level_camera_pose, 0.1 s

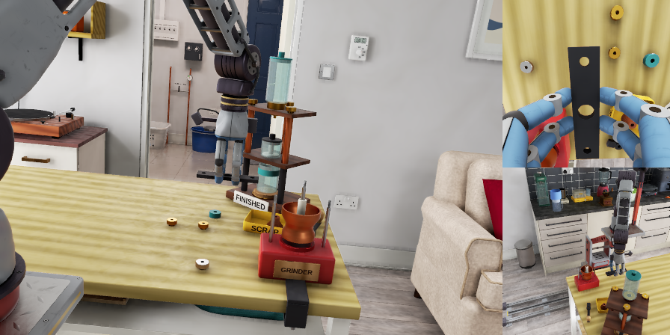R -24 291 980, 0 100 1, 4 -1 100, 24, tips 19 -20 146, 18 20 146, -18 20 146, -18 -20 146. Base. Camera 454, 3 26 96, 100 -10 0
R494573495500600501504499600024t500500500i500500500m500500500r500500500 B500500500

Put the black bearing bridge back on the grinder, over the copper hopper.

R502569489501600501503499600009t500515495i500478491m500478491r500523491
